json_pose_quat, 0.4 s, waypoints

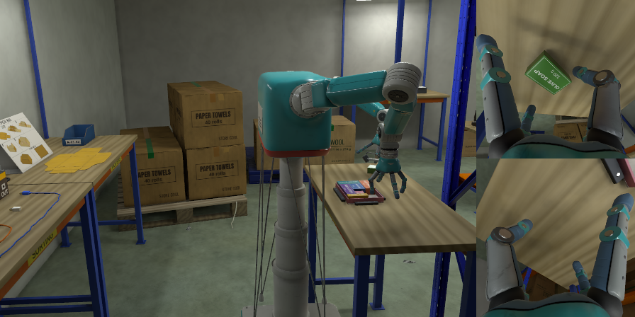R 300 -301 116, 1 -1 -100, 100 -1 1, 91, tips 0 -52 123, 94 0 111, 0 52 123, -96 0 109. L 461 260 74, -13 7 -99, -48 -88 0, 89, tips 0 42 123, 94 0 110, 0 -61 123, -96 0 109. Base. Camera -271 -1764 660, 3 96 -27, 100 -4 -3
{"right": {"position": [0.300, -0.301, 0.116], "rotation": [0.006, 0.712, 0.702, -0.002], "gripper": 0.091, "thumb": [0.000, -0.052, 0.123], "index": [0.094, 0.000, 0.111], "middle": [0.000, 0.052, 0.123], "ring": [-0.096, 0.000, 0.109]}, "left": {"position": [0.461, 0.260, 0.074], "rotation": [0.019, -0.967, 0.244, 0.070], "gripper": 0.089, "thumb": [0.000, 0.042, 0.123], "index": [0.094, 0.000, 0.110], "middle": [0.000, -0.061, 0.123], "ring": [-0.096, 0.000, 0.109]}, "base": [0.000, 0.000, 0.000]}

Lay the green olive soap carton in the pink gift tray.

{"right": {"thumb": [0.000, -0.053, 0.123], "index": [0.096, 0.000, 0.108]}, "left": {"position": [0.466, 0.269, 0.073], "rotation": [0.021, -0.963, 0.261, 0.066], "gripper": 0.071, "thumb": [0.000, 0.040, 0.123], "index": [0.096, 0.000, 0.108], "middle": [0.000, -0.043, 0.123], "ring": [-0.096, 0.000, 0.108]}}
